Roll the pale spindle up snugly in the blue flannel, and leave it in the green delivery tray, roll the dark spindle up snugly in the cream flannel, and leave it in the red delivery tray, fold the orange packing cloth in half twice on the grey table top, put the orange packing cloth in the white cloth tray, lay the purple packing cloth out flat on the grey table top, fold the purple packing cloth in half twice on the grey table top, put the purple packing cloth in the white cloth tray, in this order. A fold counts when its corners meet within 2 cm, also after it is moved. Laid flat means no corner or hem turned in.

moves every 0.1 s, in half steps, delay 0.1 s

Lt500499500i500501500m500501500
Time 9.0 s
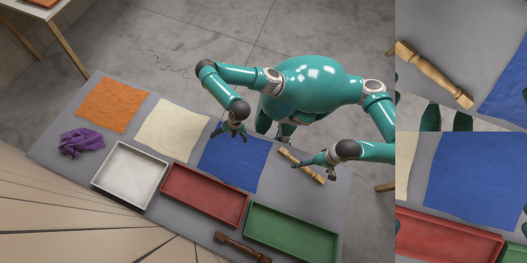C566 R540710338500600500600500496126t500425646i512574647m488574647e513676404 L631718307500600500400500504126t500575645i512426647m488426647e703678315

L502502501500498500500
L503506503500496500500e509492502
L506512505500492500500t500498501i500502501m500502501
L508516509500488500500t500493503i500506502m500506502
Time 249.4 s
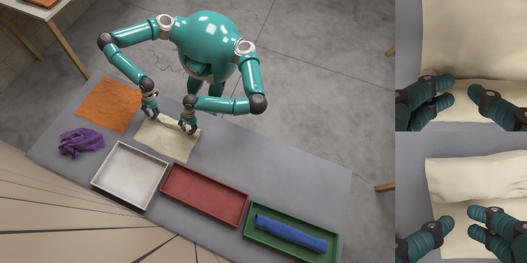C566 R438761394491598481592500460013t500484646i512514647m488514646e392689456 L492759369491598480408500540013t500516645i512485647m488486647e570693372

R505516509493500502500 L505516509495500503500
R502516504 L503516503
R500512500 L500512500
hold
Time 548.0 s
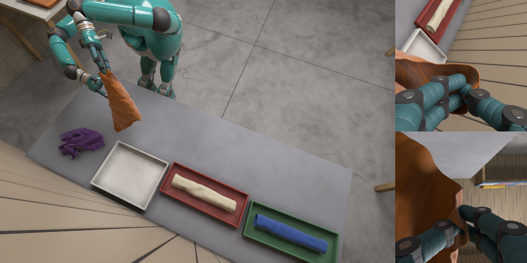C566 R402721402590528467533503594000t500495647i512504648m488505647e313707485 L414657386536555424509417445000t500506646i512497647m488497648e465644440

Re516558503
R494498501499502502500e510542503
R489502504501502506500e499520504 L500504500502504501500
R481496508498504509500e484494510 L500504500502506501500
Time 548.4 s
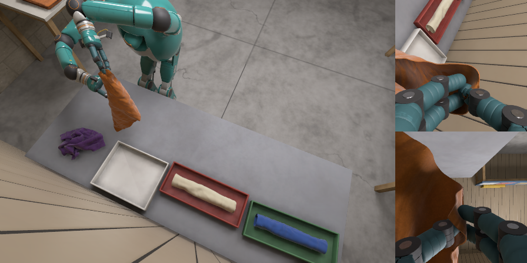C566 R401721402590528467534503594000t500495646i512504648m488505647e315718486 L414657386536555424510417445000t500506646i512497647m488497648e465644440

R473492511497506513500e472476516 L502506501503508503500
R463490514498508519500e466464519 L500508503503512503500
R459492516498510522500e462458521 L500512500503514503500
R459488516497510523500e463452524 L499510502505516504500
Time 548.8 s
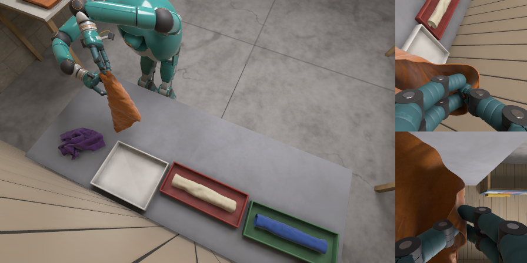C566 R395720404585536463537508592000t500495646i512504648m488505647e310715489 L414659386530556423507418443000t500506646i512497647m488497648e468644439

R458488517497510523500e467450525 L499512502505516504500
R458484517497508523500 L497510503505514504500
R459486516497508523500 L497512503505514504500
R460486514497510523500 L496514502505514504500
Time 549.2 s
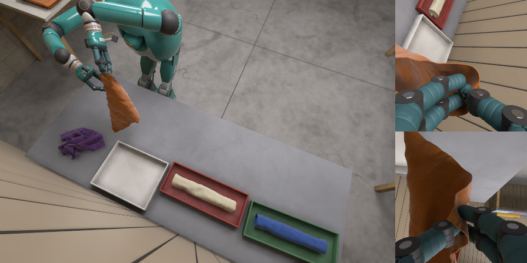C566 R386717407575549456542517589000t500495646i512504648m488505647e303704494 L414661386520559422503420440000t500506646i512497647m488497648e473645439

R460482514497510523500 L497512503503514503500
R460480514497510523500 L496512502503516503500
R460480514497510523500 L496512502505516504500
R462480515497510523500 L495512503505514504500
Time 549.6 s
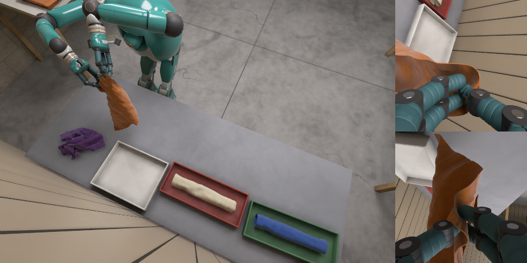C566 R377714410562559449545526585000t500495646i512504648m488505647e298695499 L412664387510562422498422438000t500506646i512497647m488497648e478647438

R463480514497510523500 L495512503505514504500
R462480513497510523500 L495514503505516504500
R463480514497510523500 L497514503505516504500
R464478512497510523500 L495512503503514503500
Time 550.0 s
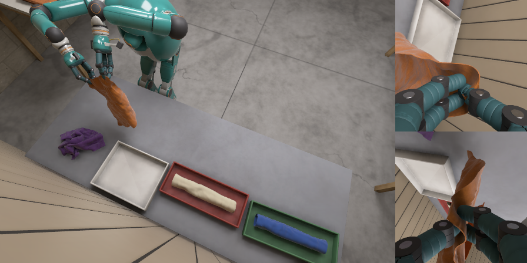C566 R368709413547567443546537581000t500495646i512504648m488505647e296686503 L411667387500564423493424436000t500505646i512497647m488497648e483650437

R466476511497510523500 L495512503503514503500
R464474512497510523500 L492514504505516504500
R464472512498510524500 L492514504505516504500
R466470511497510523500 L492514504505514504500
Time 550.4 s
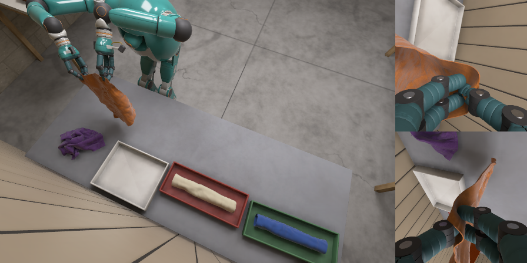C566 R360704416531572438545546577000t500495646i512504648m488505647e295679507 L409670388490566426487425435000t500505646i512497647m488497648e487652436

R467468509497510523500 L491514505503514503500
R468466510497510523500 L489514507503516503500
R468464510497510523500 L489514507505516504500
R468464510497510523500 L489516504505514504500
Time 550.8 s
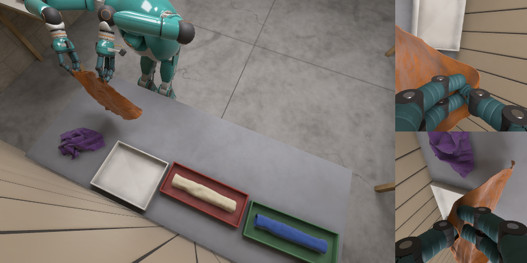C566 R352697418513575435541555572000t500495646i512504648m488505647e296673509 L407673389480568429481426435000t500505646i512497647m488497648e490654436

R468462510497510523500 L488516506505514504500
R467460509497510523500 L487516507505516504500e512506502
R468460508497510523500e513466506 L487516507503516503500
R471462507498510522500 L488514506503514503500
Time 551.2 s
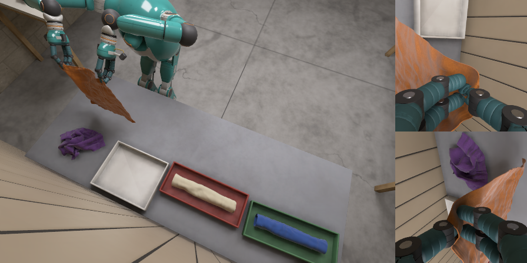C566 R346690420498574433537563569000t500495646i512504648m488505647e298667510 L405676390472569434477428434000t500505646i512497647m488497648e493656435

R477464507498510519500 L488512506503512503500
R481474505497508516500 L489512504503510503500
R485478503498504512500 L492508504503508503500
R492486501499502507500 L496506502502504501500
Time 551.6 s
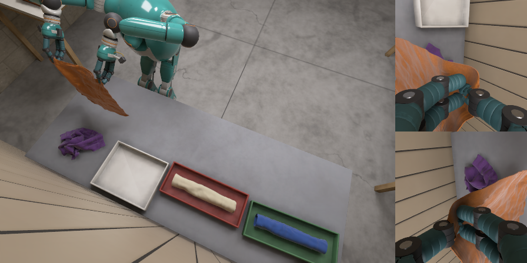C566 R339681422481571432531570565000t500495646i512503647m488505647e300661511 L401679392464570439471429436000t500505646i512497647m488497648e494658435

hold
R500500500
hold
hold
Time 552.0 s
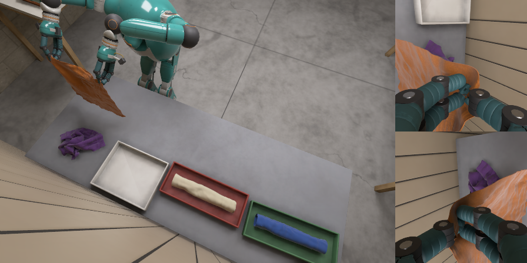C566 R338680422478570432529571564000t500495646i512503647m488505647e301660511 L401680392462570440471429436000t500506646i512497647m488497648e494658435

hold
hold
hold
hold
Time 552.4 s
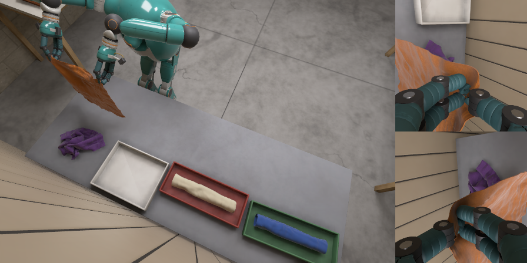C566 R338680422478570432529571564000t500495646i512503647m488505647e301660511 L401680392462570440471429436000t500506646i512497647m488497648e494658435

hold
hold
hold
hold
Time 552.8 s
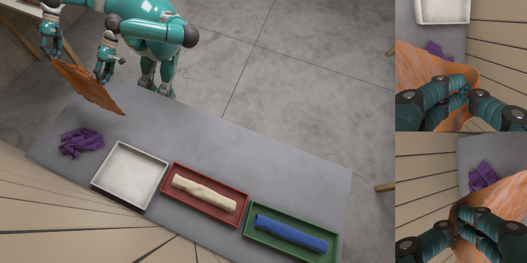C566 R338680422478570432529571564000t500495646i512503647m488505648e301660511 L401680392462570440471429436000t500506646i512497647m488497648e494658435

hold
hold
hold
hold
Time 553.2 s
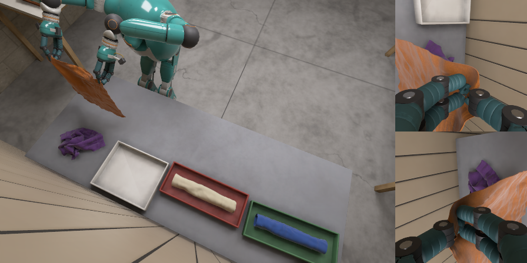C566 R338680422478570432530571564000t500495646i512503647m488505648e301660511 L401680392462570440471429436000t500506646i512497647m488497648e494658435

hold
R499500502
L503500500
R497500500
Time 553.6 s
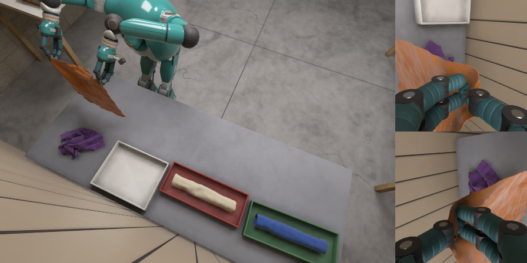C566 R337680422478570432529571564000t500495646i512503647m488505647e301660512 L401680392462570440471429436000t500506646i512497647m488497648e494658435

R497500500 L504500498
R496500502
hold
R499500502 L501500498
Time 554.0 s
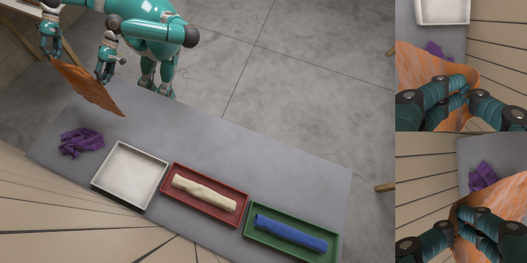C566 R337680422478570432530571564000t500495646i512503647m488505648e300661512 L402680392462570440471429436000t500506646i512497647m488497648e495659435

R497500500 L504500498
hold
hold
hold
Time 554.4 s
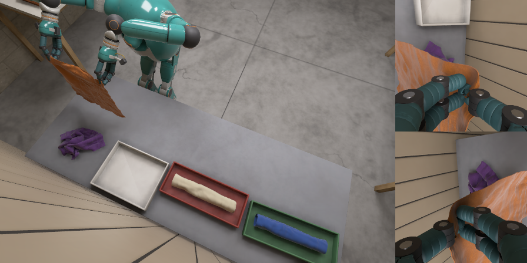C566 R336680422478570432530571564000t500495646i512503647m488505648e300661512 L402680391462570440471429436000t500506646i512497647m488497648e495659435

hold
R499500502
L501500498
R499500502
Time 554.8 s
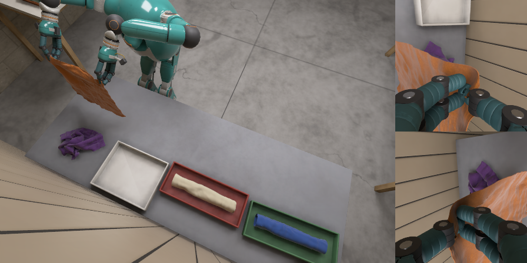C566 R336680422478570432530571564000t500495646i512503647m488505648e300661512 L402680391462570440471429436000t500506646i512497647m488497648e495659435

R499500502 L503498500
L503498500
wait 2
R497500500 L501502498
hold
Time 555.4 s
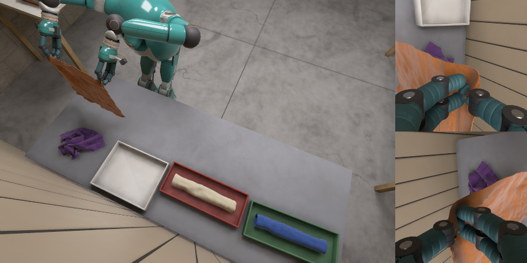C566 R336680423478570432529571564000t500495646i512503647m488505648e300661513 L402680391462570440471429436000t500506646i512497647m488497648e496659435

L501500498
R499500502 L503500500
R497500500 L503500500
R497500500
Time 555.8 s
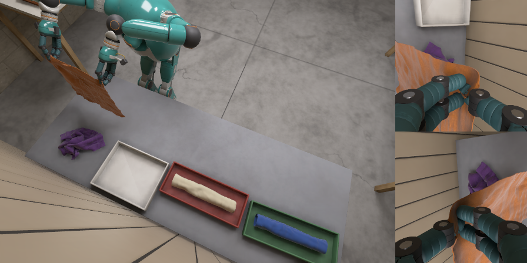C566 R336680423478570432529571564000t500495646i512503647m488505648e299661513 L403680391462570440471429436000t500506646i512497647m488497648e496659435

L501500498
hold
R499500502
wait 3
R500500500 L500500500
hold
R501500498 L499500502
hold
hold
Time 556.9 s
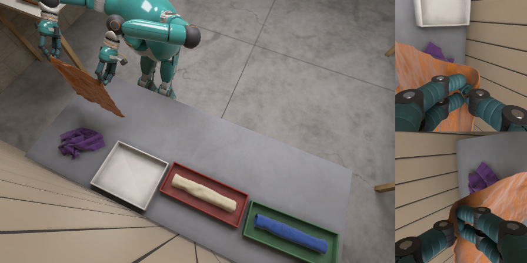C566 R336680423478570432529571564000t500495646i512503647m488505648e299661513 L403680391462570440471429436000t500506646i512497647m488497648e496659435

hold
B498501500
B489503500
R503498503 B476506499
L505496507 B462510499
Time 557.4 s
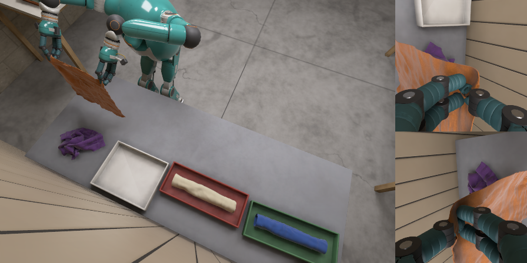C566 R336680423478571433530570564000t500495646i512503647m488505648e301661514 L403680392462571440470430435000t500506646i512497647m488497648e497659437

B451513499
B444514499
B442515499
B444515499
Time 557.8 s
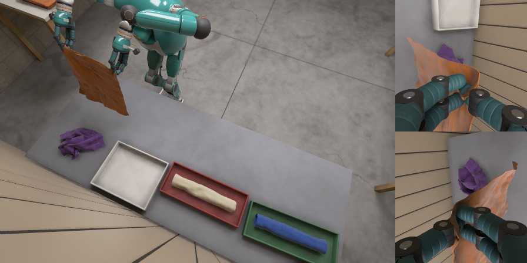C566 R347680437478570433530571564000t500495646i512503647m488505648e313661530 L414680406462570440470429436000t500506646i512497647m488497648e509659452

B450513499
B461510499
B472507500
B487503500
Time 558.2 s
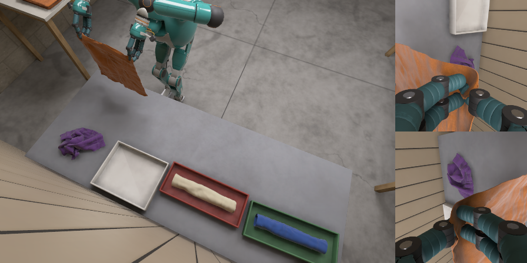C566 R364679458478570432530571564000t500495646i512503647m488505648e327661548 L430679426462570440470429436000t500506646i512497647m488497648e523659469

R495504493
hold
hold
hold
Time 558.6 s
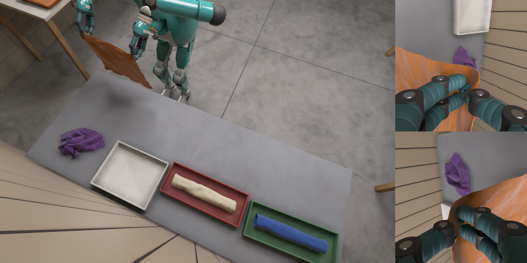C566 R365680460478570433530571564000t500495646i512503647m488505648e329661550 L431680428462570440470429436000t500506646i512497647m488497648e525659472

L502496504
hold
hold
hold
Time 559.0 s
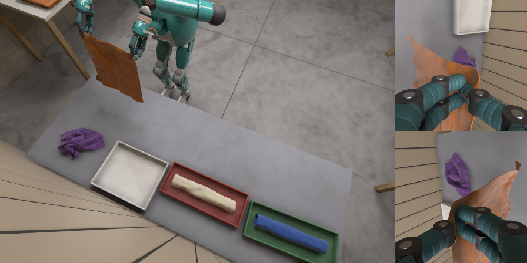C566 R365680460478570433530571564000t500495646i512503647m488505648e329661550 L432680428462570440470429436000t500506646i512497647m488497648e525659472

hold
hold
hold
hold
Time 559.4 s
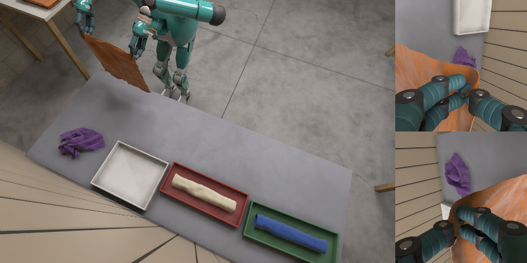C566 R365680460478570433530571564000t500495646i512503647m488505648e329661550 L432680428462570440470429436000t500506646i512497647m488497648e525659472

hold
hold
hold
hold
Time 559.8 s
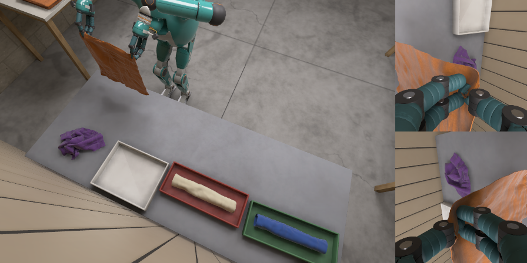C566 R365680460478570433530571564000t500495646i512503647m488505648e329661550 L431680428462570440470429436000t500506646i512497647m488497648e525659472

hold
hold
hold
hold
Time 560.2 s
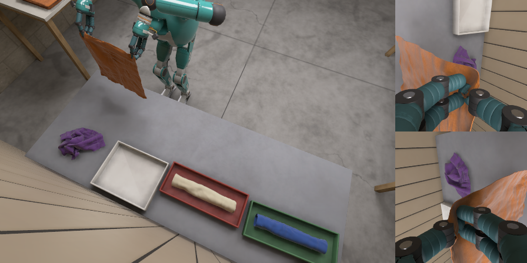C566 R365680460478570433530571564000t500495646i512503647m488505648e329661550 L431680428462570440470429436000t500506646i512497647m488497648e525659472

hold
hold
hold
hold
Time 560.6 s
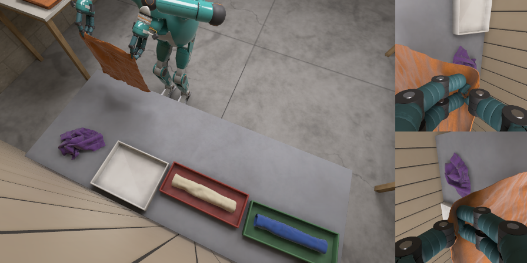C566 R365680460478570433530571564000t500495646i512503647m488505648e329661550 L431680428462570440470429436000t500506646i512497647m488497648e525659472

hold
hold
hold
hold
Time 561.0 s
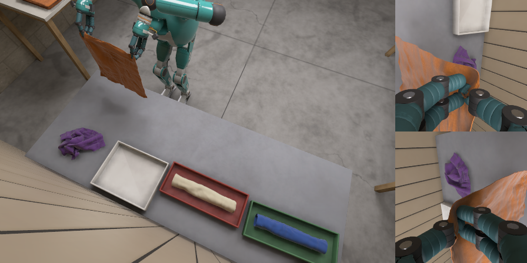C566 R365680460478570433530571564000t500495646i512503647m488505648e329661550 L431680428462570440470429436000t500506646i512497647m488497648e525659472

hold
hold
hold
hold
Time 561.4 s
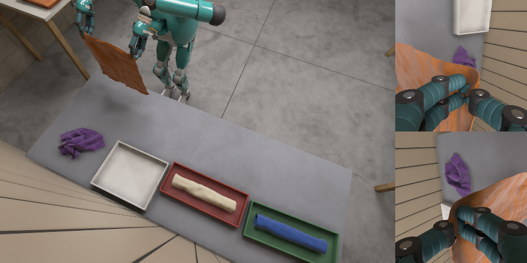C566 R365680460478570433530571564000t500495646i512503647m488505648e329661550 L431680428462570440470429436000t500506646i512497647m488497648e525659472

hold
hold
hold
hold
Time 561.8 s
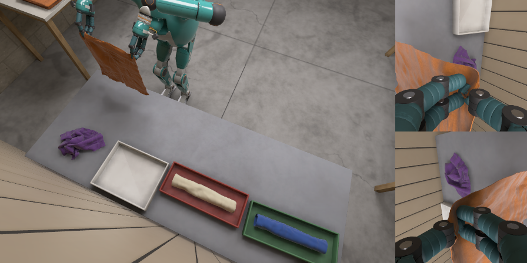C566 R365680460478570433530571564000t500495646i512503647m488505648e329661550 L431680428462570440470429436000t500506646i512497647m488497648e525659472

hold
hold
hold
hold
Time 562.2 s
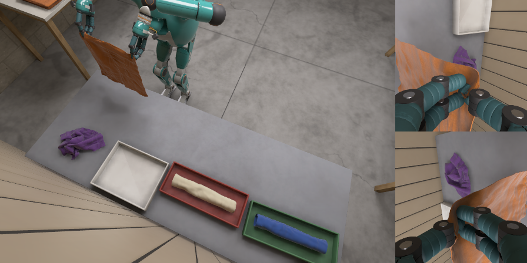C566 R365680460478570433530571564000t500495646i512503647m488505648e329661550 L431680428462570440470429436000t500506646i512497647m488497648e525659472

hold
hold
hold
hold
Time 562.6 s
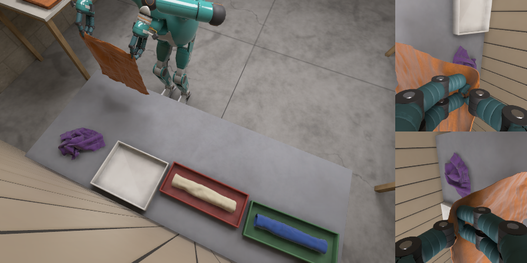C566 R365680460478570433530571564000t500495646i512503647m488505648e329661550 L431680428462570440470429436000t500506646i512497647m488497648e525659472

R502504507 L502504507
R506510515 L506510515
R510518523 L511518524
R511522527 L512522530
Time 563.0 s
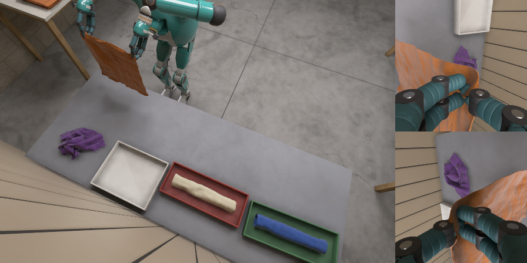C566 R366681461478570433530571564000t500495646i512503647m488505648e329661551 L432681430462570440470429436000t500506646i512497647m488497648e526659472

R512526530 L513526531
R510528529 L512530530
R508530525 L510530526
R506530521 L509530520
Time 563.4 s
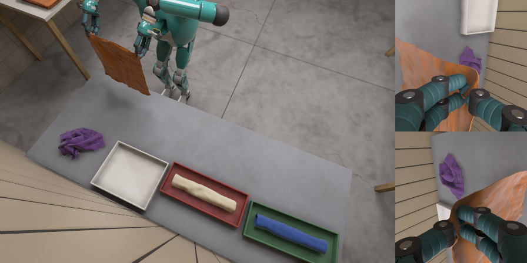C566 R368686468478570432530571564000t500495646i512503647m488505648e327662554 L435686436462570440470429436000t500506646i512497647m488497648e530661473

R506528515 L507528516501500498500
R504528511 L506528512
R502528507 L504526508
R501526506 L502528507
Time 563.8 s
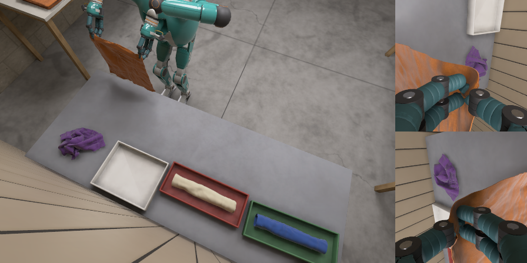C566 R370692471478570432530571564000t500495646i512503647m488505648e325664555 L436692440462570440470429436000t500506646i512497647m488497648e532662473

R499524502501500498500 L500526503
R497526497 L498526499
R494524488 L496524489501500498500e494500498
R491522480503500500500 L491524480504500498500
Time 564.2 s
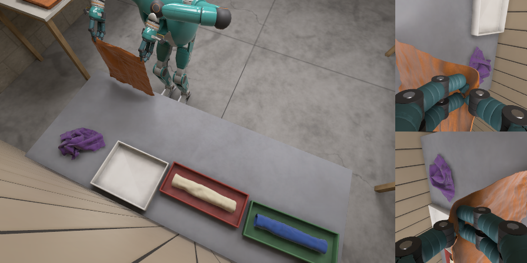C566 R370698472478571433530570564000t500495646i512503647m488505648e324667555 L436698441462571440470429436000t500506646i512497647m488497648e532664472

R487522472504500498500e501504493 L487520472
R485522467e500510490 L485522467503500500500
R485516467501500498500e503510487 L485518467501500498500
R487516469504500498500 L487518469504500498500
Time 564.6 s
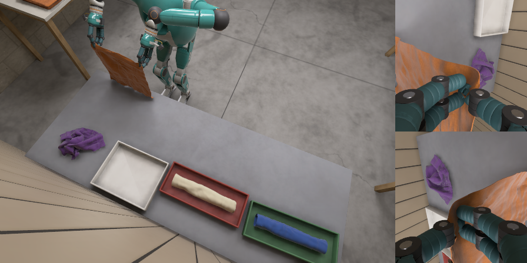C566 R367702467479572434531569566000t500495646i512503647m488505648e324669553 L434702436463572441470431434000t500506646i512497647m488497648e530665471

R487512469504500498500 L485510470504500498500
R485514470504500498500 L485514470504500498500
R485512467504500498500 L484512469504500498500
R485510467 L484512469
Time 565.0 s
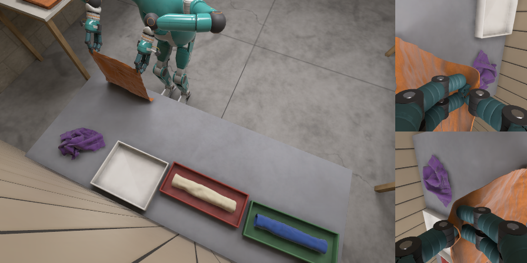C566 R364706459480575437532566568000t500495646i512503647m488505647e325671550 L431706428464575444468434432000t500506646i512497647m488497648e526666468

R487512469504500498500 L487512469503500500500
R488514470 L487514469504500498500
R487514472504500498500 L485514470
R485516470 L484516472503500497500
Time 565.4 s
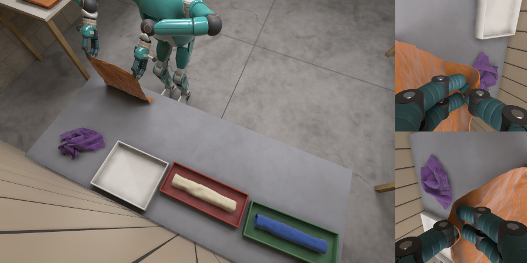C566 R361709453481577439533564570000t500495646i512503647m488505647e326673546 L428709422465577446468436430000t500506646i512497647m488497648e521668466

R485516470504500498500 L487518472
R487518472 L487518472504500498500
R487518472504500498500 L488518470
R487520472 L487520472503500500500
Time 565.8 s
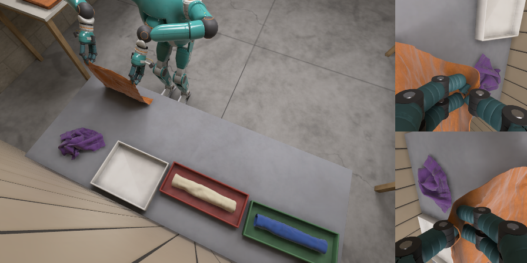C566 R358712447482579441533561571000t500495646i512503647m488505647e328676542 L425712416466578447467438429000t500506646i512497647m488497648e516670464

R489520473503500497500 L489520473504500498500
R489520473504500498500 L487520474e477504494
R489520473 L487520474501500498500
R487520474501500498500 L487520474503500500500
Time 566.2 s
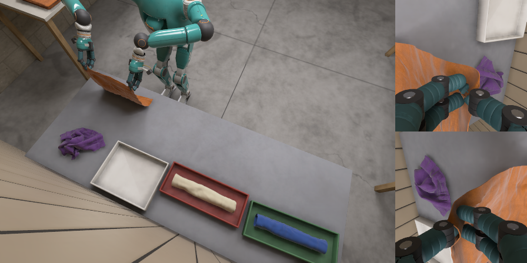C566 R355716441483580443534559573000t500495646i512503647m488505647e330678538 L422716410467580450466441427000t500506646i512497647m488497648e512672462

R487522474501500498500 L489522476503500500500
R487522474503500500500 L489522476501500498500
R490522474503500500500 L489522476503500497500
R490522474 L487524474
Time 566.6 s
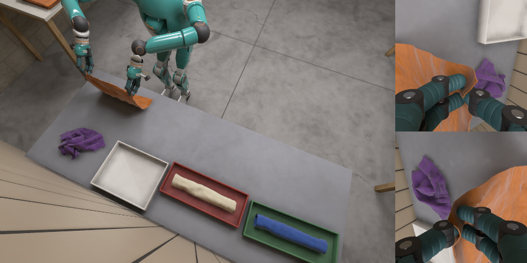C566 R352722435484582445535557574000t500495646i512503647m488505647e332681535 L419722404468582452466443426000t500506646i512497647m488497648e507675460

R489524476501500498500e513504484 L489524476503500500500
R489524476504500498500e514506486 L488524477503500500500
R490522477 L488524477
R490526477501500498500 L490526477501500498500
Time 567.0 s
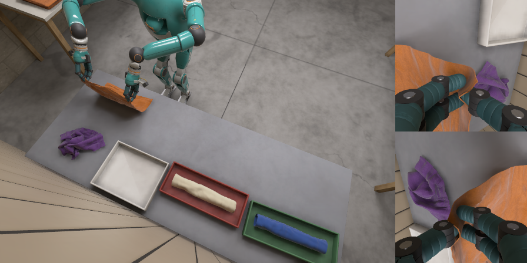C566 R350727430485583447535555576000t500495646i512503647m488505647e335683531 L417727399469583454465445424000t500506646i512497647m488497648e502678459

R489524478501500498500 L492524478
R491520482503500500500 L491518482503500500500
R494514488 L494516488
R496512492 L496512492
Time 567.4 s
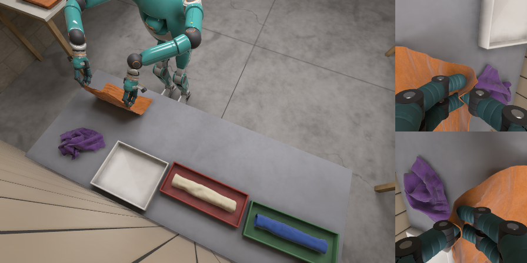C566 R348732425486584448536553577000t500495646i512503647m488505647e338686527 L415732394470584455465446423000t500506646i512497647m488497648e497682458

hold
hold
L500500500
hold
